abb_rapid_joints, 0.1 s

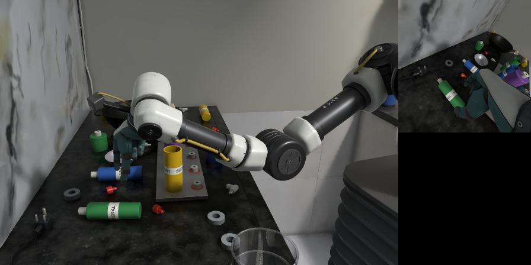R joints 58 -3 64 -34 -101 79, 648 -286 135, 22 12 -97, 12 -99 -10, 37, tips 15 11 124, 15 83 126, 7 43 75, -9 41 66, -21 39 60. Torso joints 323. Base. Camera 687 415 503, -29 -88 -37, -95 31 0
MoveAbsJ [57.5,-3.5,64.3,-33.5,-101.3,79.0], vmax, fine, tool0;
g_MoveTo 37.3;
Set_thumb [15.0,10.8,124.3];
Set_index [15.2,82.8,125.7];
Set_middle [6.5,43.4,74.5];
Set_ring [-9.5,40.6,65.6];
Set_little [-21.3,39.0,60.0];
Set_torso [322.7];
Set_base [0.0,0.0,0.0];

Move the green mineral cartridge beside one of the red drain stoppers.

MoveAbsJ [53.5,-6.3,61.6,-43.2,-98.2,97.5], vmax, fine, tool0;
g_MoveTo 37.1;
Set_thumb [15.0,10.7,124.3];
Set_index [14.5,82.4,125.6];
Set_middle [6.5,43.5,74.7];
Set_little [-21.1,39.0,60.2];
